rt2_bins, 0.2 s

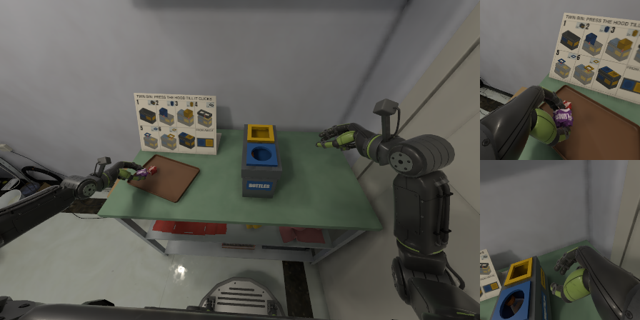R 500 -227 315, 41 65 -65, 85 -53 1, 23, tips 15 28 125, 24 66 125, 6 66 125, -10 40 66, -21 39 59. L 522 458 79, 38 -54 -75, -81 -59 1, 34, tips 15 -20 124, 23 -69 126, 6 -69 125, -9 -41 57, -21 -41 52. Base. Head 3 47. Camera 102 5 642, 68 3 -73, 5 -100 0

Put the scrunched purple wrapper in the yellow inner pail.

0 128 128 128 128 128 128 195 128 128 128 128 128 128 128 128 128 128 128 128 128 128 128 128 126 129 128 128 128 205 128 128 128 128 128 128 128 128 128 127 127 128 128 128 128 128 128 128 128 128
